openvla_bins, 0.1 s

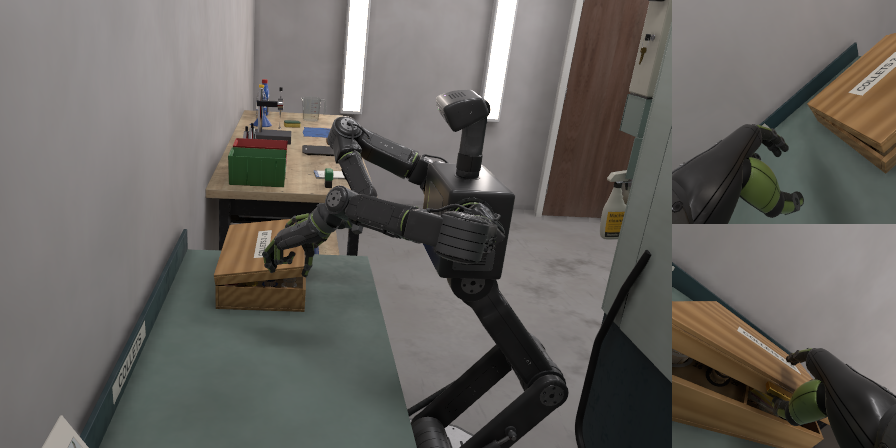R -86 56 1756, -52 74 43, -84 -54 -7, 66, tips 16 35 124, 22 114 121, 10 117 123, -10 42 58, -21 41 53. L -110 105 1427, -14 90 42, 98 18 -6, 60, tips 15 -9 124, 23 -84 125, 6 -84 125, -10 -40 66, -22 -40 59. Base. Camera 792, 7 -94 -35

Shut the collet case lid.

129 130 129 128 128 128 169 128 128 128 128 128 128 128 128 128 128 128 128 128 128 128 128 128 128 128 128 128 159 128 128 128 128 128 128 128 128 128 128 128 128 128 128 128 128 128 128
